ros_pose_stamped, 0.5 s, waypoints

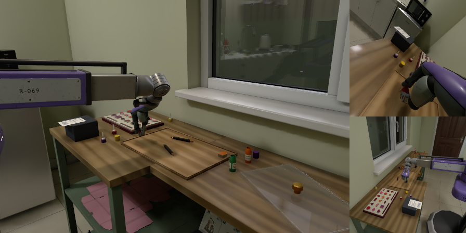R 600 191 63, -1 3 -100, -28 96 4, 15, tips 14 31 122, 24 56 122, 6 64 123, -9 30 75, -18 32 67. Base. Camera 307 -787 429, 40 87 -29, 90 -43 -3
pose: {position: {x: 0.6000, y: 0.1910, z: 0.0631}, orientation: {x: 0.139, y: -0.990, z: -0.017, w: 0.004}}
gripper: {position: 0.0145}
thumb: {thumb_x: 0.0142, thumb_y: 0.0306, thumb_z: 0.1225}
index: {index_x: 0.0242, index_y: 0.0562, index_z: 0.1216}
middle: {middle_x: 0.0065, middle_y: 0.0641, middle_z: 0.1231}
ring: {ring_x: -0.0088, ring_y: 0.0303, ring_z: 0.0749}
little: {little_x: -0.0179, little_y: 0.0318, little_z: 0.0669}
base: {forward: 0.0000, left: 0.0000, turn_left: 0.000}

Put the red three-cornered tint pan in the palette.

pose: {position: {x: 0.6351, y: 0.3368, z: 0.0745}, orientation: {x: -0.156, y: -0.988, z: -0.020, w: -0.004}}
gripper: {position: 0.0003}
thumb: {thumb_x: 0.0154, thumb_y: 0.0351, thumb_z: 0.1215}
index: {index_x: 0.0233, index_y: 0.0556, index_z: 0.1216}
middle: {middle_x: 0.0064, middle_y: 0.0618, middle_z: 0.1222}
ring: {ring_x: -0.0089, ring_y: 0.0302, ring_z: 0.0744}
little: {little_x: -0.0173, little_y: 0.0320, little_z: 0.0676}
